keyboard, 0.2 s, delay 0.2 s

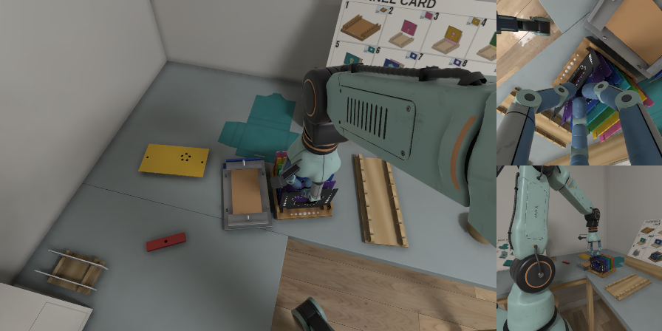R 119 503 284, 0 100 1, -17 0 99, 9, tips 0 -13 147, 11 7 146, -10 7 146. Base. Camera 638, 0 83 56, 100 0 0

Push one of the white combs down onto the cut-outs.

> a45 s11 q14
